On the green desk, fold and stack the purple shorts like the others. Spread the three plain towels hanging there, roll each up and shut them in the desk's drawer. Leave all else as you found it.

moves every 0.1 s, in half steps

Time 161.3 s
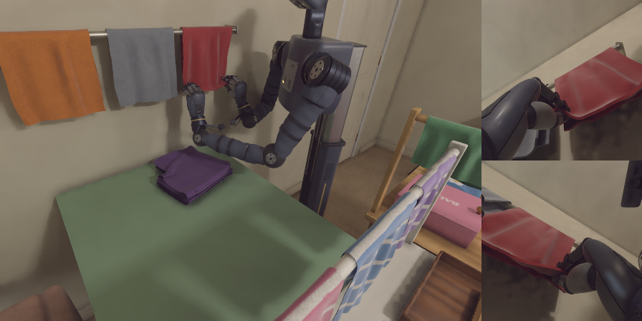C532 R484576546429459557526409468000t516538625i522551626m502547626r488547622l472549610e542623602 L452576514456458579473591532000t513459625i522447626m501450627r488453622l472451609e535622453

R500502500500500500500
hold
R502500502 L500500502
hold
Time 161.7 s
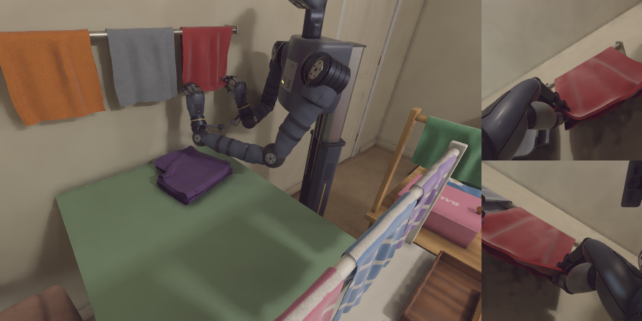C532 R484576546429459557526409468000t516538625i522551626m502547626r488547622l472549610e543623601 L451576514456458579473591532000t513459625i522447626m501450627r488453622l472451609e535622453

hold
hold
hold
Re519508490
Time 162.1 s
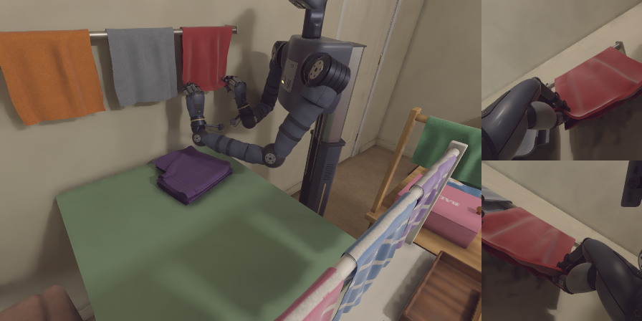C532 R484576546429459557526409468000t516538625i522551626m502547626r488547622l472549610e543623602 L451576514456458579473591532000t513459625i522447626m501450627r488453622l472451609e535622453

Re542514479
Re554516471
Re554514469
Re538508478
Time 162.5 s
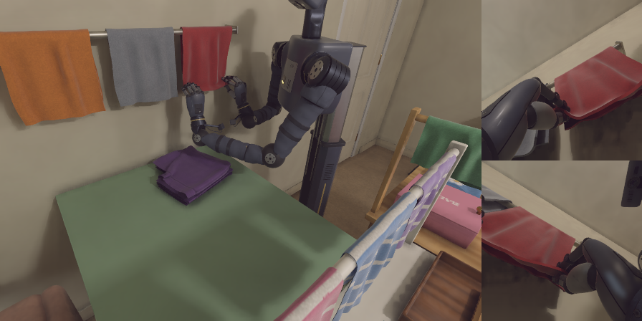C532 R484576546429459557526409468000t516538625i522551626m502547626r488547622l472549610e553627596 L451576515456458579473591532000t513459625i522447626m501450627r488453622l472451609e535622453

hold
R498500500
hold
hold
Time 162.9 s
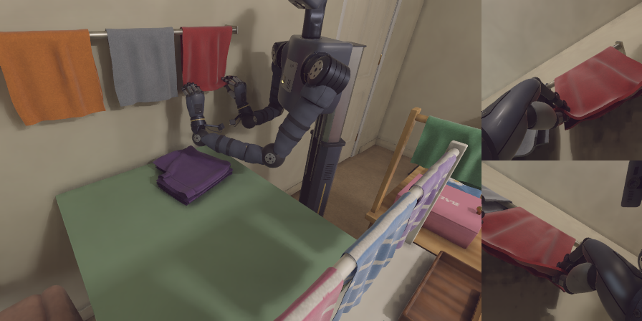C532 R484576546429459557526409468000t516538625i522551626m502547626r488547622l472549610e555627595 L451576515456459579473591532000t513459625i522447626m501450627r488453622l472451609e535622453

L500500498
B500500506
B500500522
R500500498 L500500498 B500500540
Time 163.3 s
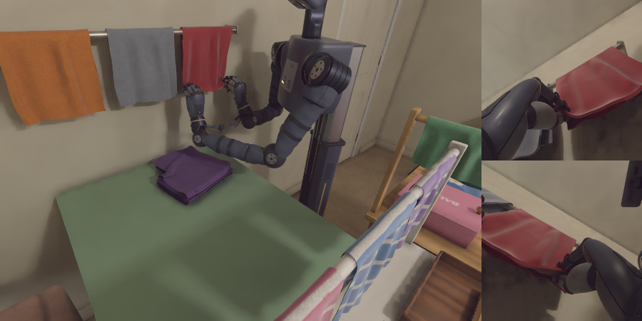C532 R483576544427459555527409469000t516538625i522551626m502547626r488547622l472549610e553627594 L451576511454459578472591532000t513459625i522447626m501450627r488453622l472451609e536622452

L501500494 B500500552
B500500554
B500500547
B500500532
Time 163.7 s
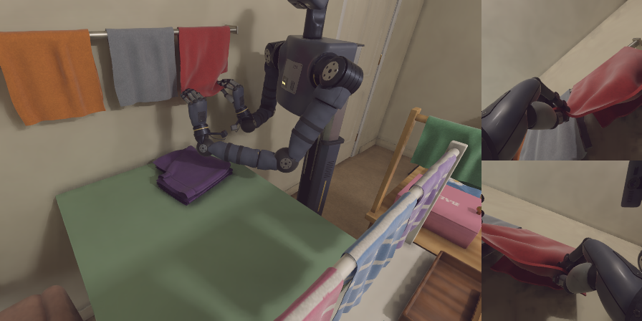C532 R480576527420459543532409473000t516538625i522551626m502547625r488547622l472549610e541627589 L454576490442458570468591527000t513458625i522447626m501450627r488453622l472451609e547622445

B500500514
R499500504 L499498506
hold
L500500500
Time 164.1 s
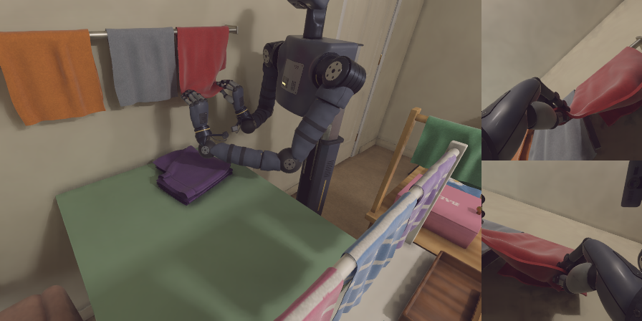C532 R480576525419459541532409474000t516538625i522551626m502547625r488547622l472549610e539627588 L454576488440459569467591526000t513458625i522447626m501450627r488453622l472451609e549622445

hold
hold
hold
hold
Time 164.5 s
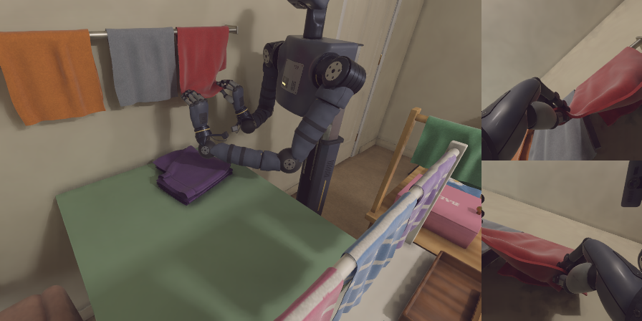C532 R480576525419459541532409474000t516538625i522551626m502547625r488547622l472549610e539627588 L454576488440458569467591526000t513458625i522447626m501450627r488453622l472451609e548622445

hold
R500494500e500494500 L500494500e500494500
R500482500e500482500 L500482500e500482500
R500470500e500470500 L500470500e500470500
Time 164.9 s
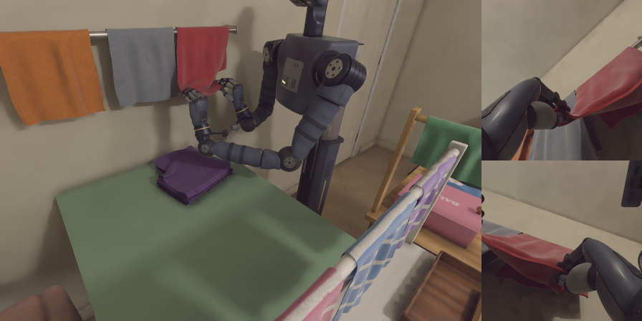C532 R480574525419459541532409474000t516538625i522551626m502547625r488547622l472549610e539625588 L454573488440458569467591526000t513458625i522447626m501450627r488453622l472451609e548620445

R502460500e500462500 L502460500e500462500
R502452500e500460500 L502452500e500458500
R500450500e500460498 L500450500e500458498
R500456500e500460500 L500456500e500460500
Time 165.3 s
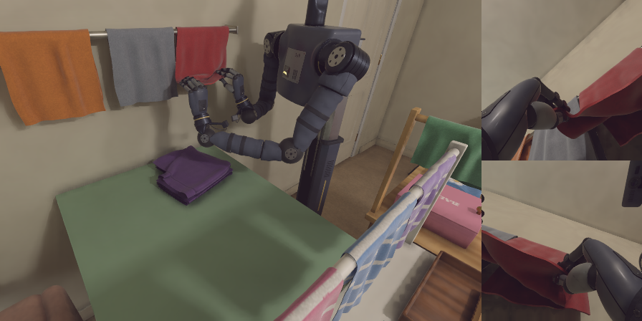C532 R480563526419459541532409474000t516538625i522551626m502547625r488547622l472549610e539617588 L454563488440459569467591526000t513458625i522447626m501450627r488453622l472451609e548612444

R500462500e500460500 L500460500e500460500
R500462500e500460500 L500460500e500460500
R500460500e500460500 L500460500e500460500
R500458500e498460500 L500460500e500460500
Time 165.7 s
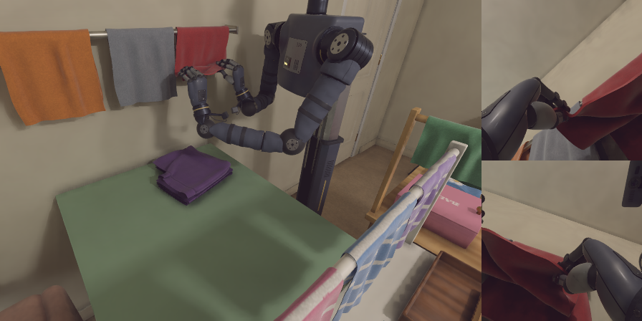C532 R480554525419459541532409474000t516538625i522551626m502547625r488547622l472549610e539608588 L454554488440459569467591526000t513458625i522447626m501450627r488453622l472451609e548603444

R500458500e498460500 L500460500e500460500
R500460498e500460500 L500460500e500460500
R500462500e500460500 L500460500e500460500
R500460500e500460500 L500460498e500460500
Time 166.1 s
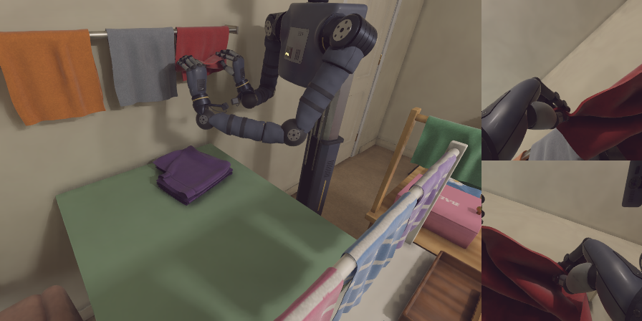C532 R480545525419459541532409474000t516538625i522551626m502547625r488547622l472549610e539599588 L454545488440459569467591526000t513458625i522447626m501450627r488453622l472451609e548594444

R502460500e500460500 L500460498e502460500
R502460500e500460500 L502462500e502460500
R500462500e500460500 L502462500e500460500
R500466500e500460500 L500464500e500460502
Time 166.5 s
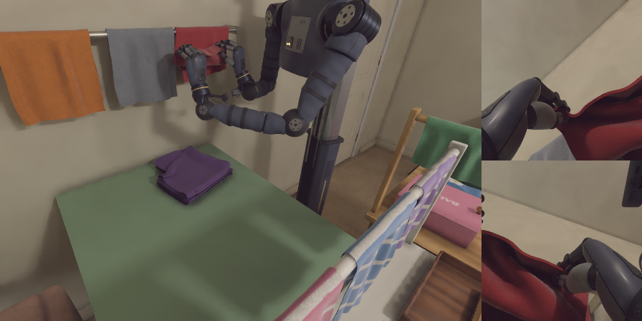C532 R480536525419459541532409474000t516538625i522551626m502547625r488547622l472549610e539590588 L454536488440458569467591526000t513458625i522447626m501450627r488453622l472451609e548585444

R500476500e500462500 L500474500e499462504
R500488500e500476500 L500488500e500478502
R500496500
hold
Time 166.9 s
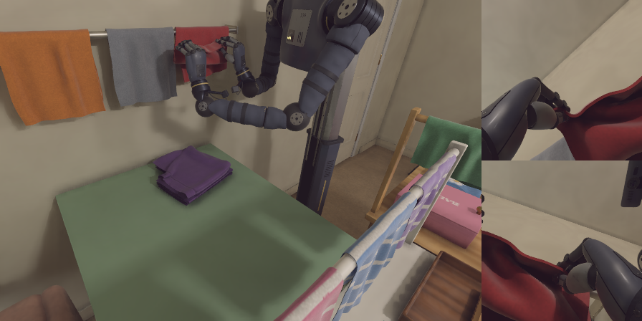C532 R480534525419459541532409474000t516538625i522551626m502547625r488547622l472549610e539584588 L454534488440459569467591526000t513458625i522447626m501450627r488453622l472451609e549580445

hold
hold
hold
B500500501
B500500507
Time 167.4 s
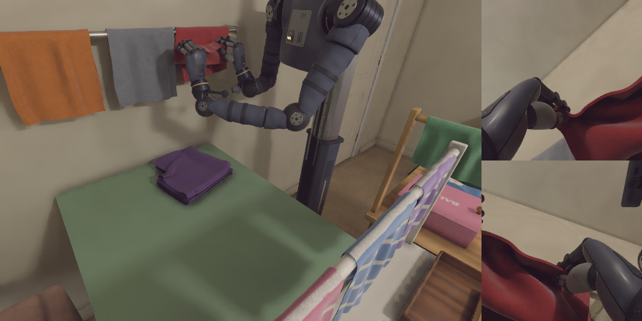C532 R480534525419459541532409474000t516538625i522551626m502547625r488547622l472549610e539584588 L454534488440459569467591526000t513458625i522447626m501450627r488453622l472451609e549580445

B500500519
B500500534
R501500496 B500500546
L501500494 B500500556
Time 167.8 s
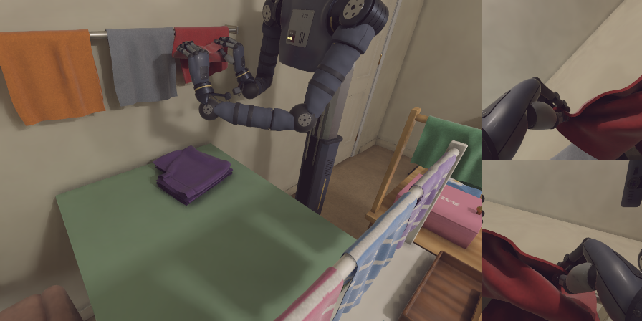C532 R479534516415459533535409477000t516538625i522551626m502547625r488547622l472549610e532584584 L457534476434459563465591523000t513458625i522447626m501450627r488453622l472451609e555580442

R501498496 B500500564
B500500569
L502498500 B500500572
R502500500 B500500572
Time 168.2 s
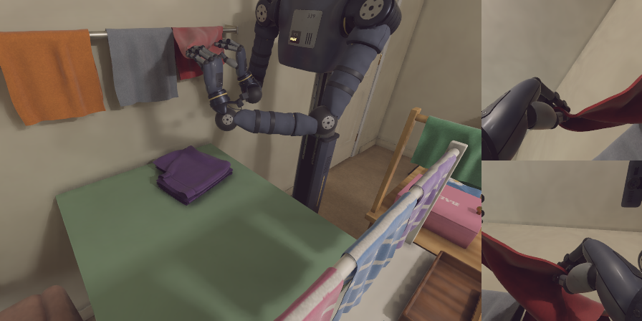C532 R481534494410459515539409485000t516538625i522551626m502547625r488547622l472549610e519585572 L468534451422458548461591515000t513458625i522447626m501450627r488453622l472451609e571580438

B500500569
B500500564
B500500556
B500500546
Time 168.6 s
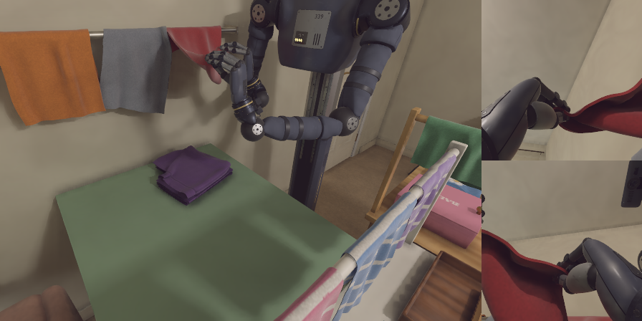C532 R488534475409459497541409493000t516539625i522551626m502547625r488547622l472549610e509585559 L484534430415458531458591507000t514458625i522447626m501450627r488453622l472451609e587580438

B500500534
B500500520
R497500503 L497500503 B501500507
B510500501
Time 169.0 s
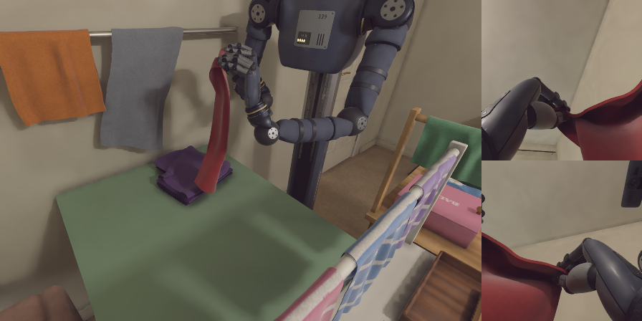C532 R491534468409459490541409496000t516539625i522551626m502547625r488547622l472549610e506585553 L490534423413458525458591504000t514458625i522447626m501450627r488453622l472451609e592580438

B525500499
B539500499
B548500500
B551500500
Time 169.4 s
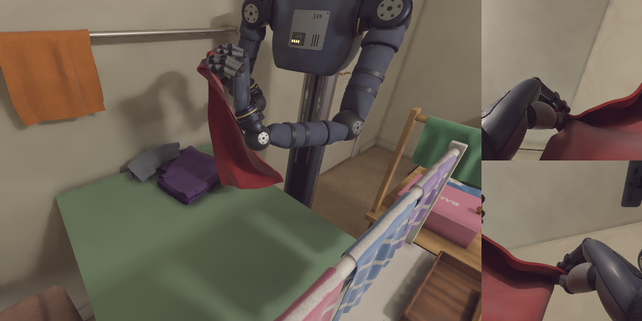C532 R482534457409459490541409496000t516539625i522551626m502547625r488547622l472549610e497584541 L481533411413459525458591504000t514458625i522447626m501450627r488453622l472451609e583580426

B548500500
B538500500
B524500500
hold
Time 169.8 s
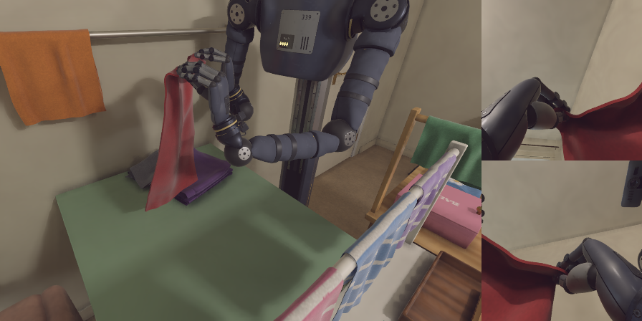C532 R471534441409459490541409495000t516539625i522551626m502547625r488547622l472549610e487584527 L470534396412459525458591504000t514458625i522447626m501450627r488453622l472451609e573580412

hold
hold
L502498502
hold
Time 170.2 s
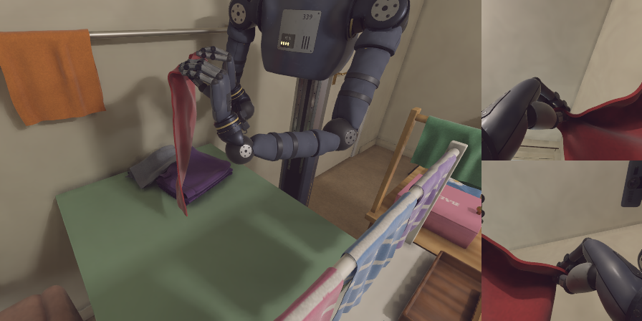C532 R472534443409459490541409496000t516539625i522551626m502547625r488547622l472549610e487584527 L471533397413458525458591504000t514458625i522447626m501450627r488453622l472451609e573580412

hold
hold
hold
hold
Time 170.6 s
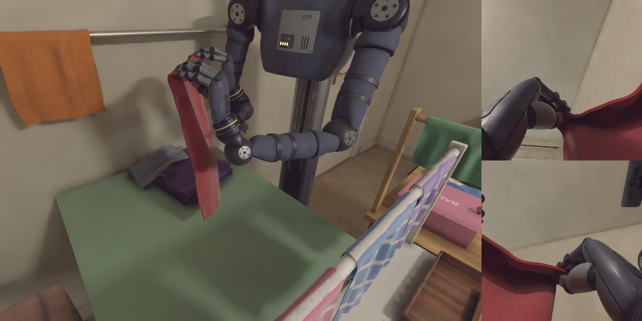C532 R471534442409459490541409496000t516539625i522551626m502547625r488547622l472549610e487584527 L471534397413459525458591504000t514458625i522447626m501450627r488453622l472451609e573580412

hold
hold
hold
hold
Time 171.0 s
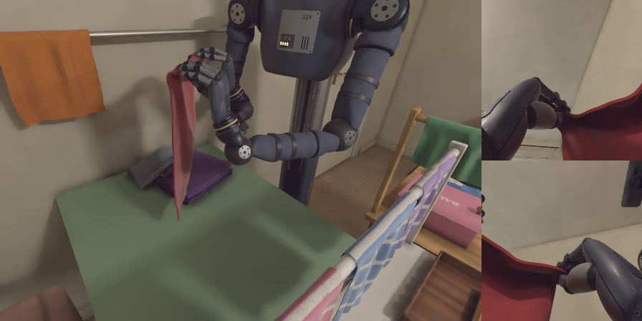C532 R471534442409459490541409496000t516539625i522551626m502547625r488547622l472549610e487584527 L471534397413459525458591504000t514458625i522447626m501450627r488453622l472451609e573580412

hold
hold
hold
hold
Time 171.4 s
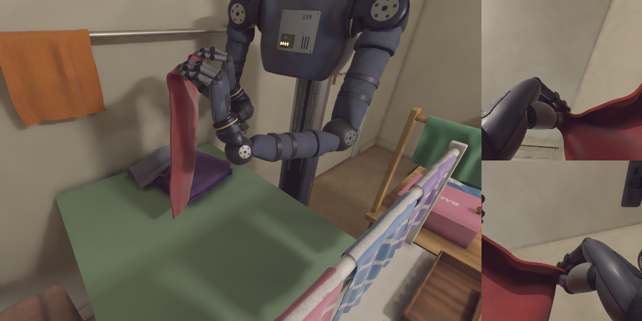C532 R472534442409459490541409496000t516539625i522551626m502547625r488547622l472549610e487584527 L471534397413458525458591504000t514458625i522447626m501450627r488453622l472451609e573580412

hold
hold
hold
hold
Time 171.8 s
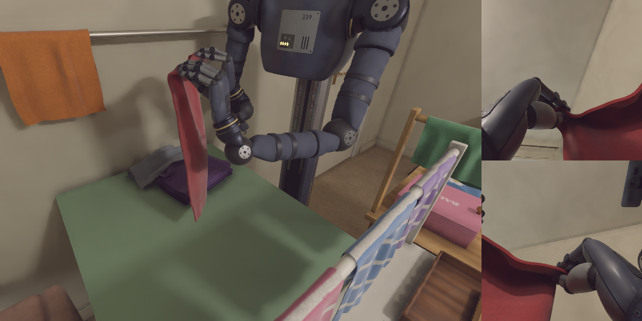C532 R471534442409459490541409496000t516539625i522551626m502547625r488547622l472549610e487584527 L471534397413458525458591504000t514458625i522447626m501450627r488453622l472451609e573580412

hold
hold
hold
hold
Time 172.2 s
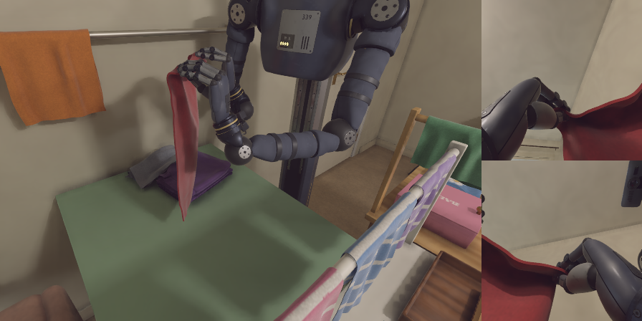C532 R471534442409459490541409496000t516539625i522551626m502547625r488547622l472549610e487584527 L471534397413459525458591504000t514458625i522447626m501450627r488453622l472451609e573580412

hold
hold
hold
hold
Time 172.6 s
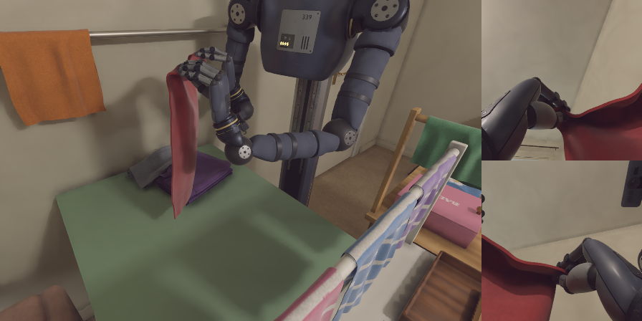C532 R471534442409459490541409496000t516539625i522551626m502547625r488547622l472549610e487584527 L471534397413459525458591504000t514458625i522447626m501450627r488453622l472451609e573580412

hold
hold
hold
hold
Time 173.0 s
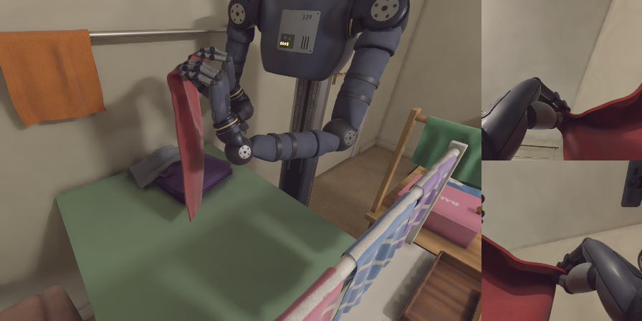C532 R471534442409459490541409496000t516539625i522551626m502547625r488547622l472549610e487584527 L471534397413459525458591504000t514458625i522447626m501450627r488453622l472451609e573580412

hold
hold
hold
hold
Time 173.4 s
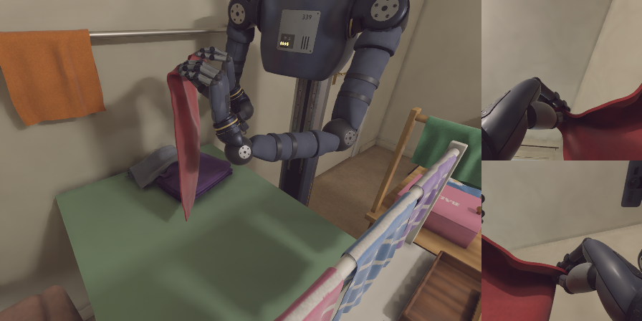C532 R471534442409459490541409496000t516539625i522551626m502547625r488547622l472549610e487584527 L471534397413459525458591504000t514458625i522447626m501450627r488453622l472451609e573580412

hold
hold
hold
hold
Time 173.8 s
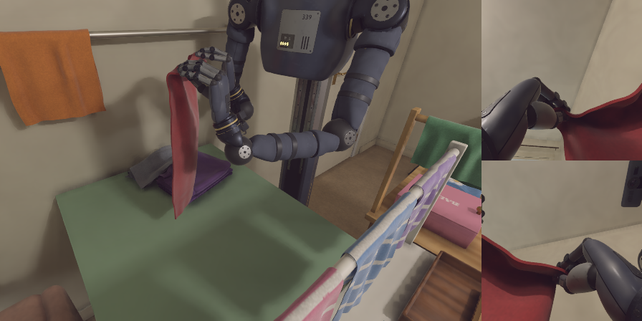C532 R471534442409459490541409496000t516539625i522551626m502547625r488547622l472549610e487584527 L471534397413459525458591504000t514458625i522447626m501450627r488453622l472451609e573580412

hold
hold
hold
hold
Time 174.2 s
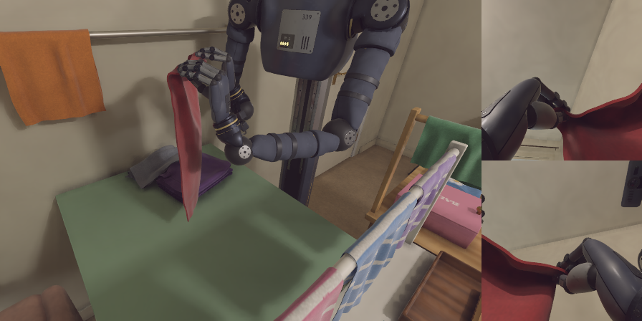C532 R471534442409459490541409496000t516539625i522551626m502547625r488547622l472549610e487584527 L471534397413459525458591504000t514458625i522447626m501450627r488453622l472451609e573580412

hold
hold
hold
hold
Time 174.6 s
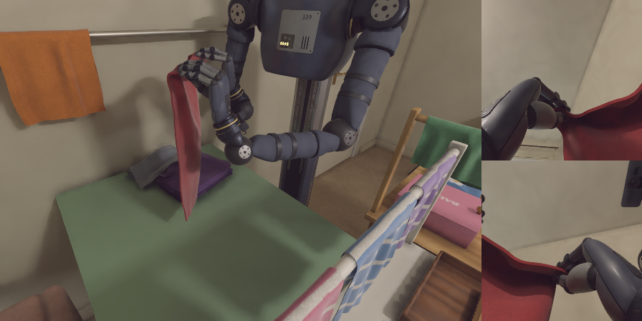C532 R471534442409459490541409496000t516539625i522551626m502547625r488547622l472549610e487584527 L471534397413459525458591504000t514458625i522447626m501450627r488453622l472451609e573580412

hold
hold
R490498481501494496500 L500498482501494496500
R479494465501486494500 L500496465501486494500
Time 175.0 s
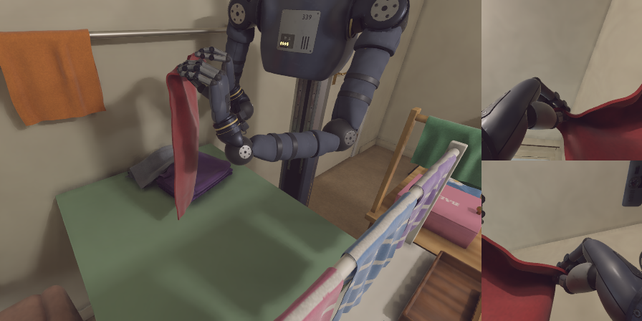C532 R470534441409460489540408496000t516539625i522551626m502547625r488547622l472549610e487585526 L471533395412460524459591504000t514458625i522447626m501450627r488453622l472451609e574580411

R475494457499484494500 L500496457502484492500
R475496457500484492500 L498496456500484492500
R475496457502484492500 L499496461500482492500
R474496459502484492500e476498478 L498496463502482492500
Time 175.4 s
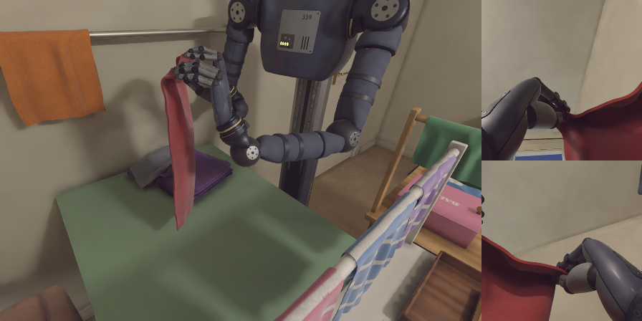C532 R465533430409466477535406501000t516539625i522551626m502547625r488547622l472549610e484585521 L470533385407465512465594499000t514458625i522447626m501450627r488453622l472451609e575579410

R474496461501484494500 L496498464501484494500
R474496461501482494500 L494496462501484494500
R472498459500482492500 L494498462502484492500
R474498459500484492500 L494498464500484492500
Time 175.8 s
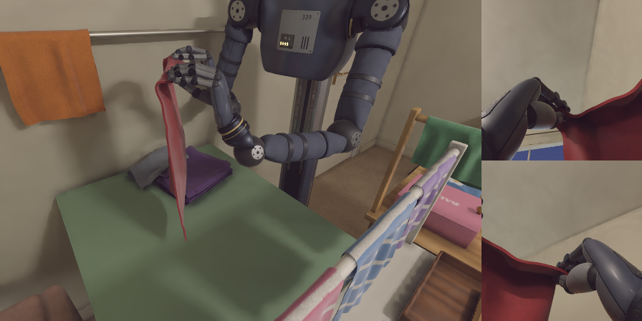C532 R459533421411471465530405505000t516539625i522551626m502547625r488547622l472549610e479584515 L469532377405470500470595496000t514458625i522447626m501450627r488453622l472451609e575579409

R474496459502484492500 L494498464500484492500
R474498461502484492500 L493498466502484492500
R472498461502484492500e476492480 L491498467502484492500
R470498460502484492500e474490480 L489498467501484494500
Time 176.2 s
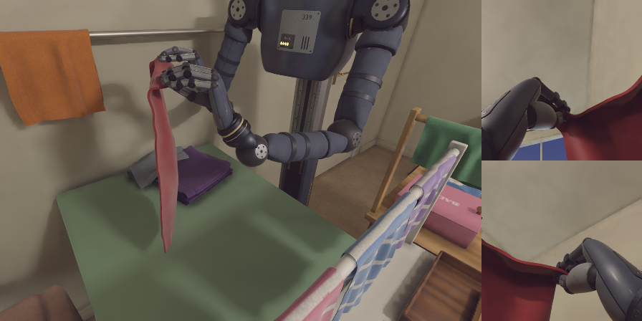C532 R453532411414476455523403507000t516539625i522551626m502547625r488547622l472549610e475583511 L467532368404476488477597493000t514458625i522447626m501450627r488453622l472451609e575578408

R469500458501486494500e477490476 L488498464501484494500
R469500456503488495500e479492475 L486500464503486495500
R466500453503488495500 L484500462503488495500
R462500450503488495500 L483502459503490495500
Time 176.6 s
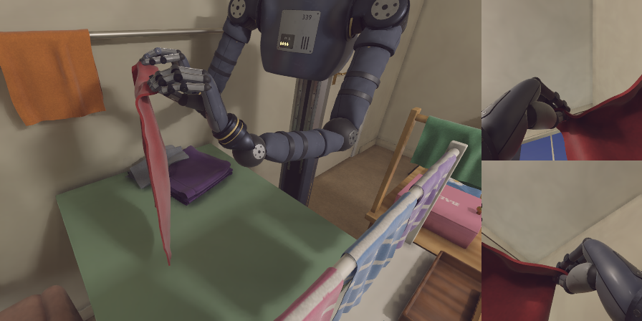C532 R445532401418481446518402507000t516539625i522551626m502547625r488547622l472549610e470581505 L464533359405480478482598493000t514458625i522447626m501450627r488453622l472451609e571577407

R461502448503490495500 L483500459503488495500
R461504448503490495500 L481502459503488495500
R461504448503488495500 L479504458503488495500
R461504448503488495500e473480467 L478504460503488495500e484480480
